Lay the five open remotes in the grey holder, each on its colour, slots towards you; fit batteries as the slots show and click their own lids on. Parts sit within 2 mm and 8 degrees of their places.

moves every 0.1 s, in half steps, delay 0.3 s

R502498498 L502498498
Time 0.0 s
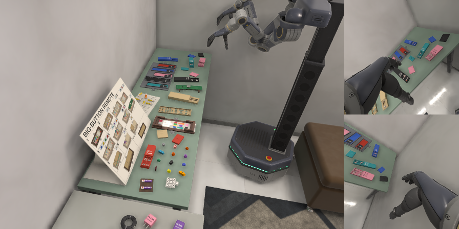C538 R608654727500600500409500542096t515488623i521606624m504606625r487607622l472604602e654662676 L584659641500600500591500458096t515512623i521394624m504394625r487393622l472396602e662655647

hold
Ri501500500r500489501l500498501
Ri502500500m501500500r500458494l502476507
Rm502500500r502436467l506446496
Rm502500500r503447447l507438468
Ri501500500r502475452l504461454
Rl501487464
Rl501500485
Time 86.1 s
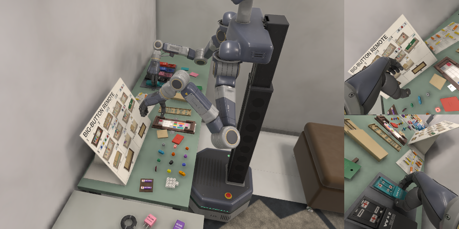C538 R483712609499600500482500402031t515523624i523569625m506569625r490543556l478542551e561676634 L489670473499600500596501472060t515491624i521416626m504416625r488415622l472413609e569671432

hold
hold
R505500495498500500500
R505504495
R505510497
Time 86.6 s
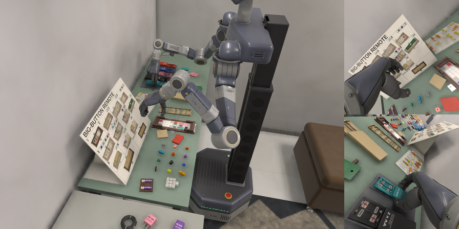C538 R483711609499600500482500402031t515523624i523569625m506569625r490543556l478542551e561676634 L490670473499600500596501472060t515491624i521416626m504416625r488415622l472413609e569671432

R504512499
R505510497
R505510497
R505510497
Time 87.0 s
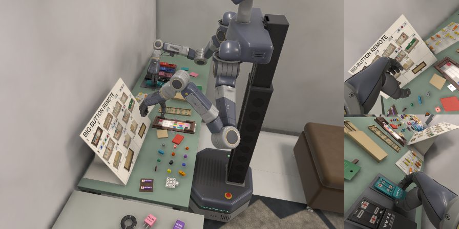C538 R483713609499600499482499402031t515523624i523569625m506569625r490543556l478542551e561677634 L490670473499600500596501472060t515491624i521416626m504416625r488415622l472413609e569671432

hold
hold
hold
R503502496
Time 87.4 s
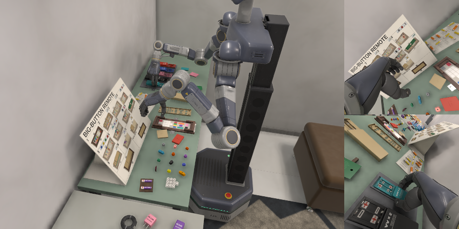C538 R483713609498600499482499402031t515523624i523569625m506569625r490543556l478542551e562677634 L490670473499600500596501472060t515491624i521416626m504416625r488415622l472413609e569671432

R505494497
R505490497t500517496i500491498
R503490496
R505492497
R505496497
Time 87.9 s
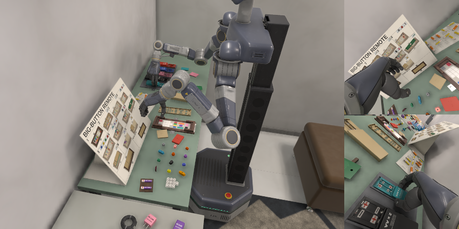C538 R483712609499600499482499402031t515523624i523569625m506569625r490543556l478542551e561677634 L489670473499600500596501472060t515491624i521416626m504416625r488415622l472413609e568671432

hold
hold
R505502497502502500500
R507502497502504500500
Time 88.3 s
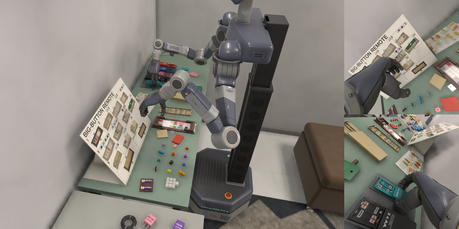C538 R483711609499600499482499402031t514523624i524569625m506569625r490543556l478542551e561676634 L490670473499600500596501472060t515491624i521416626m504416625r488415622l472413609e569671432

R507504497500504500500
R505508497
R505510497t502517496m500492497
R505510497
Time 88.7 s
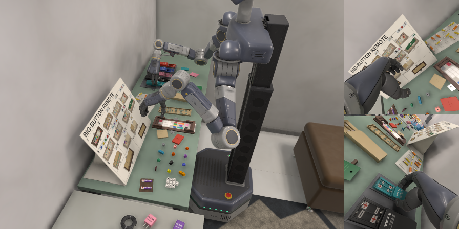C538 R483712609498600500480499402031t514523624i524569625m506569625r490543556l478542551e562677634 L490670473499600500596501472060t515491624i521416626m504416625r488415622l472413609e569671432

R503510496
R503510496
hold
hold
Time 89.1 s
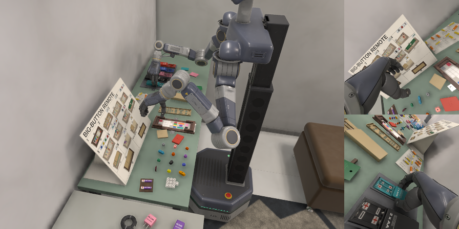C538 R483713609498600499479499402031t515523624i524569625m506569625r490543556l478542551e562678633 L490670473499600500596501472060t515491624i521416626m504416625r488415622l472413609e569671432

hold
R503502496
R503496496
R503492496e482480513
R505488497
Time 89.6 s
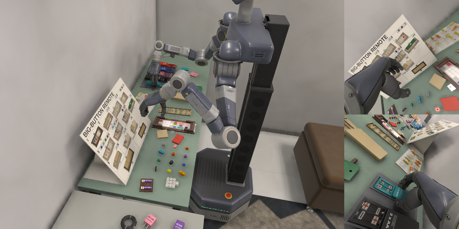C538 R483713609498600499479499402031t515523624i524569625m506569625r490543556l478542551e562678633 L490670473499600500596501472060t515491624i521416626m504416625r488415622l472413609e568671432

hold
Rt503518496
hold
hold
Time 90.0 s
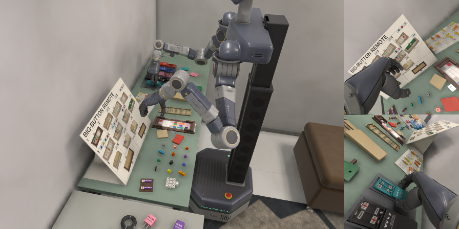C538 R483711609498600500480499402031t515523624i524569625m506569625r490543556l478542551e562677634 L489670473499600500596501472060t515491624i521416626m504416625r488415622l472413609e569671432

R503500496
R503500496
R503500496500498498500
R503500496500496498500
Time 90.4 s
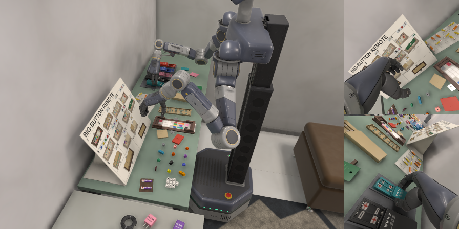C538 R483711609498600499479499402031t516523624i524569625m506569625r490543556l478542551e562677634 L490670473499600500596501472060t515491624i521416626m504416625r488415622l472413609e569671432

R503502496500496498500
R505506497
R505508497
R504508499
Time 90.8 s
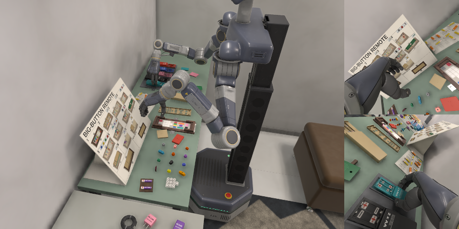C538 R483711609500600499481499402031t516523624i524569625m506569625r490543556l478542551e561676635 L490670473499600500596501472060t515491624i521416626m504416625r488415622l472413609e569671432

R505508497
R505510497
R505508497
R505508497
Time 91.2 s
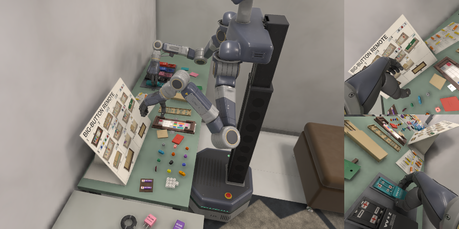C538 R483713609500600499482499402031t516523624i524569625m506569625r490543556l478542551e561676634 L490670473499600500596501472060t515491624i521416626m504416625r488415622l472413609e569671432

hold
hold
R503502496
R503494496
R505490497
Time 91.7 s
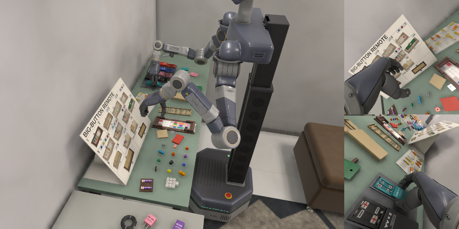C538 R483713609499600499482499402031t516523624i524569625m506569625r490543556l478542551e561676634 L490670473499600500596501472060t515491624i521416626m504416625r488415622l472413609e569671432

R505488497
hold
hold
hold
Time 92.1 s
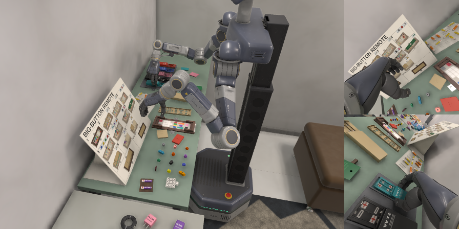C538 R482711609500600499482499402031t516523624i524569625m506569625r490543556l478542551e561676634 L489670473499600500596501472060t515491624i521416626m504416625r488415622l472413609e569671432

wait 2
R505500497
R505500497502498498500
R505504497
R505508497
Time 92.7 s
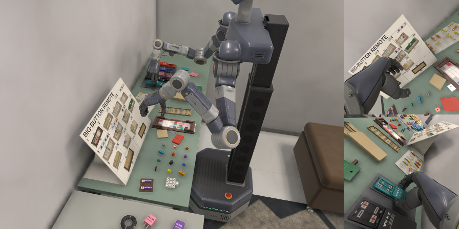C538 R483711609500600499482499402031t516523624i524569625m506569625r490543556l478542551e561676635 L490670473499600500596501472060t515491624i521416626m504416625r488415622l472413609e569671432

R505510497
R505510497
R505510497
R505508497
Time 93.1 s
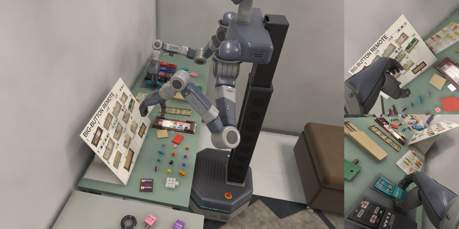C538 R483712609500600500482500402031t516523624i524569625m506569625r490543556l478542551e560676634 L490670473499600500596501472060t515491624i521416626m504416625r488415622l472413609e569671432

R505508497
Rt501518496m500493499
hold
hold
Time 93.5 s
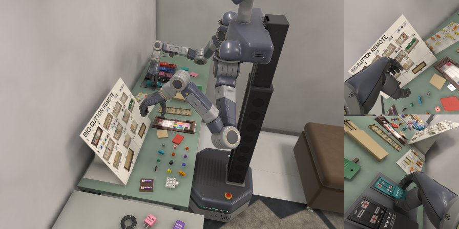C538 R483713609500600500482500402031t516523624i524569625m506569625r490543556l478542551e561676634 L490670473499600500596501472060t515491624i521416626m504416625r488415622l472413609e569671432

R502502498
R502494498
R505490497
R505488497
hold
R505498497
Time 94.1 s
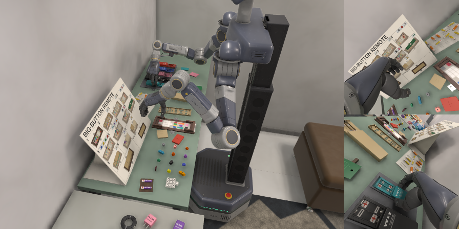C538 R482712609500600500482500402031t516523624i524569625m507569626r490543556l478542551e560676634 L489670473499600500596501472060t515491624i521416626m504416625r488415622l472413609e568671432

hold
hold
hold
R507500495500502502500
R511500496499502504500
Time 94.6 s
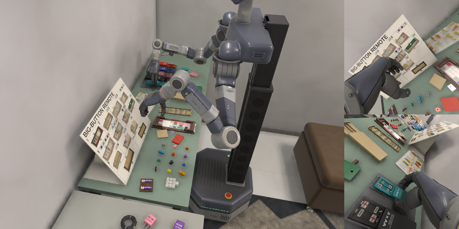C538 R483711609500600500482500402031t516523624i524569625m507569626r490543556l478542551e560675635 L490670473499600500596501472060t515491624i521416626m504416625r488415622l472413609e569671432

R510504498499502504500
R507510497
R505510497
R503510496
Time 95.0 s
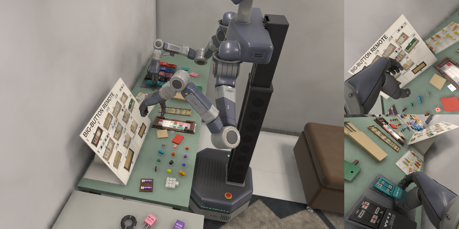C538 R483711609498600499481499402031t516523624i524569625m507569626r490543556l478542551e562677634 L490670473499600500596501472060t515491624i521416626m504416625r488415622l472413609e569671432

R503510496
R505508495
R505504495
hold
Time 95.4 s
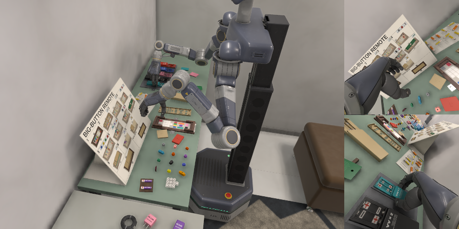C538 R483714609498600499481499402031t516523624i524569625m507569626r490543556l478542551e563678633 L490670473499600500596501472060t515491624i521416626m504416625r488415622l472413609e569671432

hold
Rt501509498i499495499m500496499
Rt501500500i500499500m500499500
Rt500498500i500502500m500502500
Rt500498500i500503500m500503500
Rt500497500i500504500m500505500
Rt500494500i500506500m500507500r500499502l500499501
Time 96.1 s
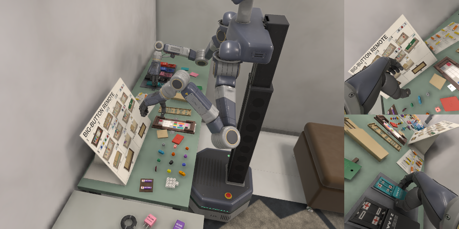C538 R483714608498600499481499402033t516521625i524570626m507570626r490543556l478542551e563678633 L490670473499600500596501472060t515491624i521416626m504416625r488415622l472413609e569671432

Rt500496500m500505500r500500504l500498504
Rr500499504l500499503
Rr500497504l501499505
Rr500497504l501499504
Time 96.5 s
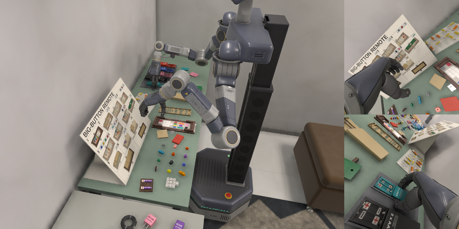C538 R483714609498600499481499402045t515517624i524576626m507577626r490543558l478541553e563678633 L490670473499600500596501472060t515491624i521416626m504416625r488415622l472413609e569671432

Rr500500504l501499504
Rm500499499r500501503
R505498497r500500502l500500502
R505496497r500500502
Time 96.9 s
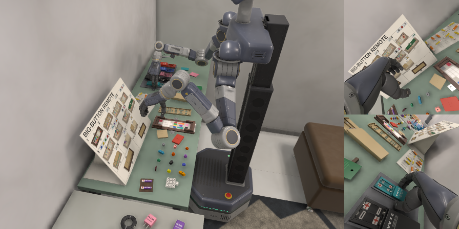C538 R483714609498600499481499402046t515516624i524577626m507577626r490541563l479539558e563678633 L490670473499600500596501472060t515491624i521416626m504416625r488415622l472413609e569671432

R504488499
R504480499r500500501
R503470496
R503462496500500498500
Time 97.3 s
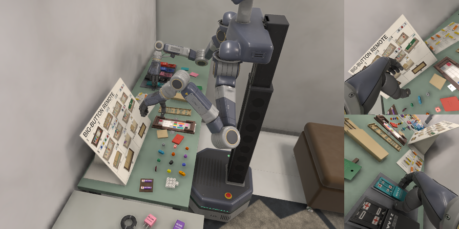C538 R483712609498600499481499402045t515516624i524577626m507576625r490541566l478539560e563678634 L490670473499600500596501472060t515491624i521416626m504416625r488415622l472413609e569671432

R503464496501500496500
R503472494
R503484494502498498500
R505494497
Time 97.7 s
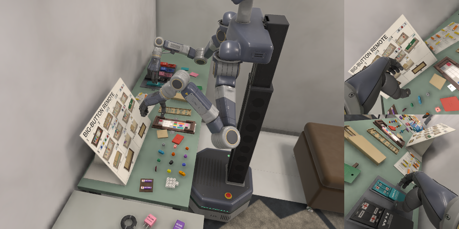C538 R483705609499600499480499402045t515516624i524577626m507576625r490541566l478539560e561675635 L490670473499600500596501472060t515491624i521416626m504416625r488415622l472413609e569671432

hold
hold
hold
hold
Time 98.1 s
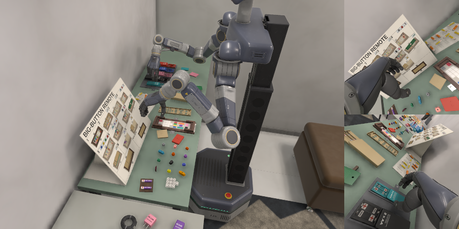C538 R483703609500600500481500402045t515516624i524577626m507576625r490541566l478539560e560674636 L490670473499600500596501472060t515491624i521416626m504416625r488415622l472413609e569671432

hold
Rt500497501i499504501m499496498
Rt499489501i496514501m498481488
Rt499479500i495520500m499472472
Rt500476498i495523498m500473458
Rt500481497i494516497m502486463
Rm501495481
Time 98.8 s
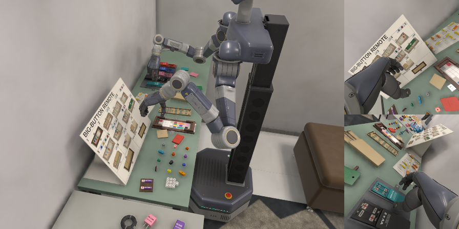C538 R483703609500600500481500402052t515506626i521589627m504558613r490541566l478539560e560674636 L490670473499600500596501472060t515491624i521416626m504416625r488415622l472413609e569671432

Rt500496499m500498493
Rm500500496
hold
Lt500502500i500497500m500504499r500501500
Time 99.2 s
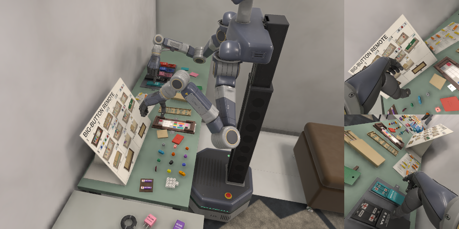C538 R483703609500600500481500402071t515488623i515604624m506543578r490541566l478539560e560674636 L490670473499600500596501472060t515491624i521416626m504416625r488415622l472413609e569671432

Lt500508501i498490501m500521490r500513497l501505500
Lt500515500i496485500m501534473r501535481l504529496
Lt500518499i495483498m502534458r502543457l507546476
Lt500514498i496488497m502520464r502530451l505541456
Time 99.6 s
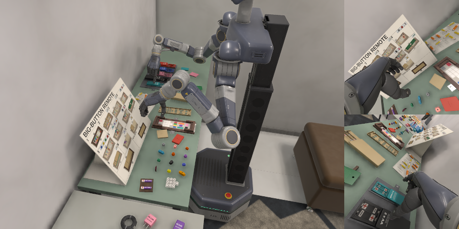C538 R483703609500600500481500402071t515488623i515604624m506544574r490541566l478539560e560674636 L490670473499600500596501472062t515496625i520409626m504429620r488422620l473417610e569671432

Li498494498m501508479r501511464l503520458
Lm500503492l500501475
Lm500500494l500499492
Lr500500498l501500498
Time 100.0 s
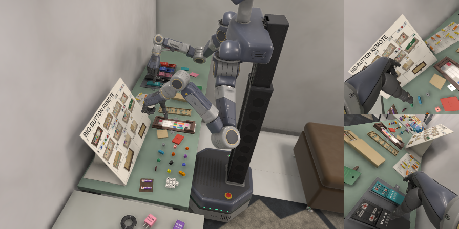C538 R483703609500600500481500402071t515488623i515604624m506544574r490541566l478539560e560674636 L490670473499600500596501472071t515511623i516395624m506456580r490460571l478463570e569671432

R503500494t500510502i500495501 Ll501500498
R500496490500502500500t500516501i500488501 Ll501500498
R497492481498502500500t500515499i500488500e477482507
R492490472t500511495i500493499 Ll500500499
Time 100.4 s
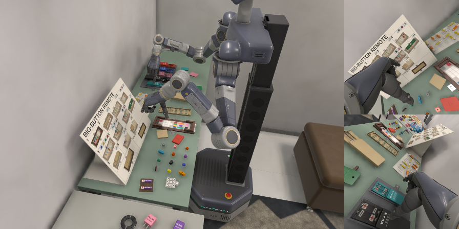C538 R483703608500600500481500402069t515489623i515602625m506544574r490541566l478539560e560674636 L490670473499600500596501472072t515512623i515394624m506456575r490460566l479462562e569671432

R487492468498502500500t500510489i500492490
R484494459496504501500t501511484i501488482
R481496453496504501500t501510487
R478498446496502501500t501512492i501491490 Ll500500499
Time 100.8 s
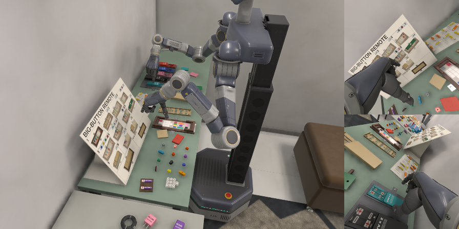C538 R481701604500600498480498402043t515508620i515588624m506544574r490541566l478539560e557673635 L490670473499600500596501472072t515512623i515394624m506456574r490460566l479461560e568671432

R478498444496504501500t501510497i501490498
R476498444496504501500t501512499i501488500
R476500444496504501500i501489500
R476502444496504501500i501495500
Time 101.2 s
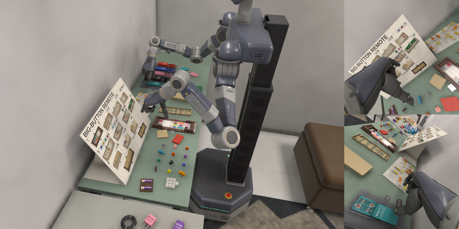C538 R475700593499600495477495403022t516522607i516574608m506544574r490541566l478539560e552673631 L490670473499600500596501472072t515512623i515394624m506456574r490460566l478461560e568671432

R477504442496504501500i501496500
R477504442496504501500t500498500i500499500e466482483
R478504444496504501500t500497499i501495498m500500499r500500499l501500499
R478506444497504504500t500501500i500499500m500500501r500499500l501500500
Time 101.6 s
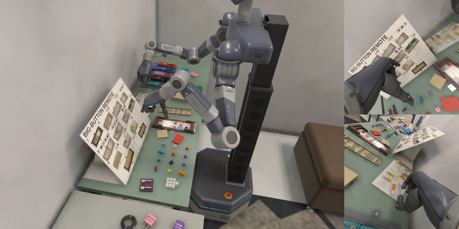C538 R469700580499600491474491404009t517530606i518564608m506544574r490541566l478539560e547672626 L490670473499600500596501472072t515512623i515394624m506456574r490460566l478461560e568671432

R476508444495504503500t500501499i500498499m500499500
R476510444496504501500t500506498i500496498m500500498r500500498l500500498
R478512444496504501500t501501500i500499500m499500500r500501500l499500500
R480514446495504503500t501503499i501497499m500500499r500501499l500500499
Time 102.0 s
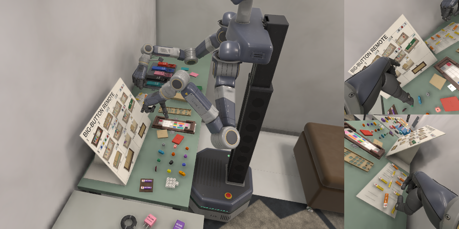C538 R463702568497599488471488405008t517529606i518561607m506544574r490540566l479539560e542671622 L490670473499600500596501472072t515512623i515394624m506456574r490460566l478461560e568671432

R481518451495504503500t500500502i499503502m500500502r500500502l500500501
R484524459498504502500
R491530468i499503501
R499532484t500499500
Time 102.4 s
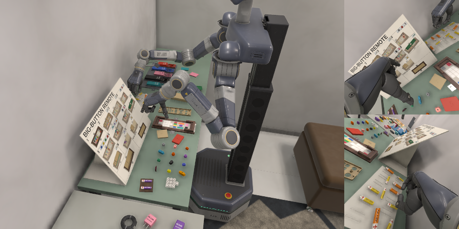C538 R457705557495599485469484406004t518532605i519559607m506543573r490541565l479539559e537670615 L490670473499600500596501472072t515512623i515394624m506456574r490460566l478461560e568671432

R505530495
R506522499
R506516499
R504508499
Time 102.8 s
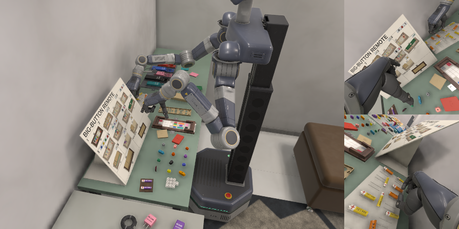C538 R455711553495599484468483407006t518532606i518562608m506543574r490540566l479539559e537671611 L490670473499600500596501472072t515512623i515394624m506456574r490460566l478461560e568671432

hold
hold
hold
hold
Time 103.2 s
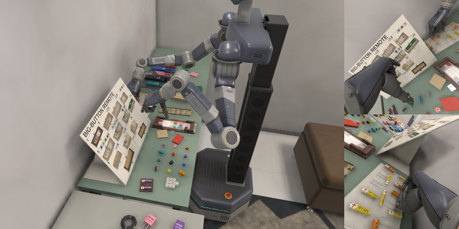C538 R455714553495599484468483407006t518531606i518562608m506543574r490540566l479539559e537672611 L490670473499600500596501472072t515512623i515394624m506456574r490460566l478461560e568671432

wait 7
R506512499500502500500
R506522499
R506526499
R507520497t500504500i501496500
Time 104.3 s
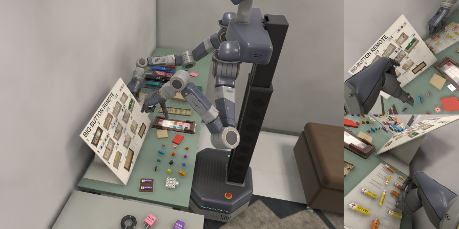C538 R455714553495599484467483407006t518531606i518562608m506543574r490540566l479539559e537672611 L490670473499600500596501472072t515512623i515394624m506456574r490460566l478461560e568671432

R505512497t500505500i501495500
hold
Rt500498500i500495500
R506500499t500499499i500499499r500500499
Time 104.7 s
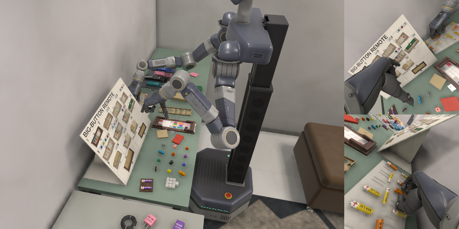C538 R455719553495599484467483407002t518534606i519559608m506543574r490540566l479539559e538673610 L490670473499600500596501472072t515512623i515394624m506456574r490460566l478461560e568671432

Rt500502498i500497498m500500497r500500497l500500498
Rt500504498l501500497
Rt500505498i500497499m500500497r500500497
Rm500500497r500500497l501501497
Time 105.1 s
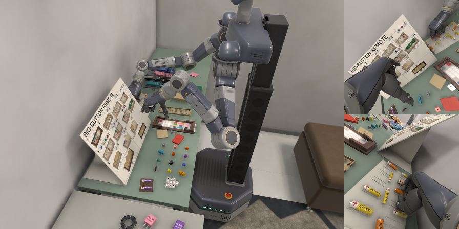C538 R455719553495599484467483407002t518533606i519557608m506543574r490540565l478539559e538673610 L490670473499600500596501472072t515512623i515394624m506456574r490460566l478461560e568671432

Ri501496498m500500497r500500497
Rm500500497r500500497l500500498
Rm500500497r500500497l500500498
R506502501
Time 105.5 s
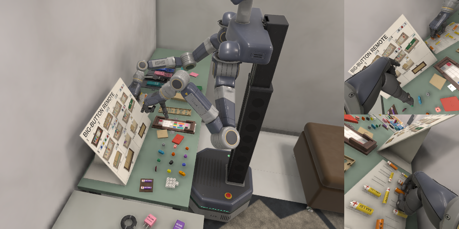C538 R455719553495599484467483407002t517534606i518558608m506544570r490540561l479540555e538673610 L490670473499600500596501472072t515512623i515394624m506456574r490460566l478461560e568671432

Rm500500497r499501498l500501498
hold
hold
Rm500501499r500502499
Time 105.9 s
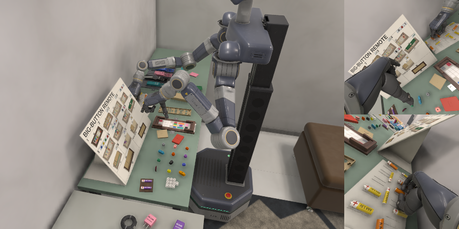C538 R455719553495599484467483407002t517534606i519558608m506544566r490541558l479540553e538673610 L490670473499600500596501472072t515512623i515394624m506456574r490460566l478461560e568671432

R504498499
R504494499
R504480499e485480506
R508466501e484480510
R514454514e493484517
R525450532502500500500e500488526
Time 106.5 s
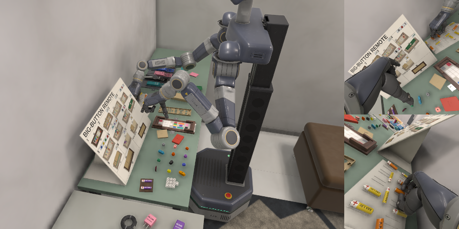C538 R455717553495599484467483407002t517534606i519558608m506545564r490542557l479541552e538672611 L490670473499600500596501472072t515512623i515394624m506456574r490460566l478461560e568671432

R539460559504496499500e514494539
R551474579507494497500e524500544
R556484586507494497500e530504543
R557490588507494497500e532502541
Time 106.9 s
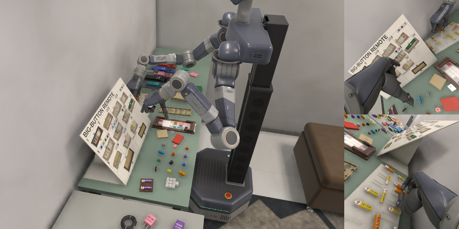C538 R458708558494599485467484407002t517534606i519558608m506545564r490542557l479541552e541673618 L489670473499600500596501472072t515512623i515394624m506456574r490460566l478461560e569671432

R557496588507494497500
R558498586507494497500
R558500586507494497500
R555504588509494497500
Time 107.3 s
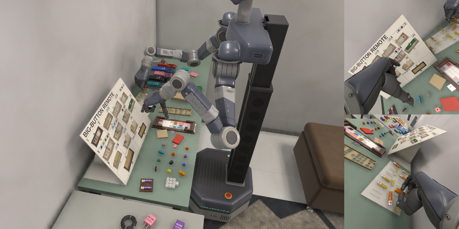C538 R470704578496599489471488405002t517534606i519558608m506545564r490542557l479541552e552676627 L490670473499600500596501472072t515512623i515394624m506456574r490460566l478461560e568671432

R555506588509492497500
R557508588507492495500e527488535
R557512588507494497500e527486535
R556516586507494497500
